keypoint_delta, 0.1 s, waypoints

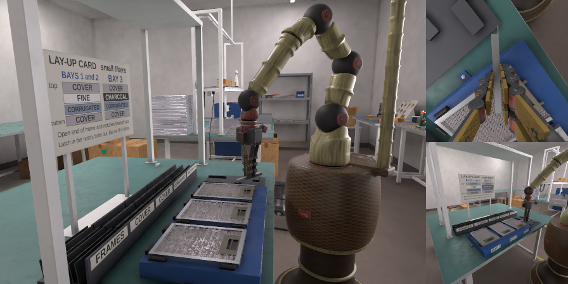R 133 307 1041, 0 100 1, 66 0 -75, 9. Base. Camera 1152, 0 17 98, 100 2 0

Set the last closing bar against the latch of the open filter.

R506500485498501488502501508 B500500500
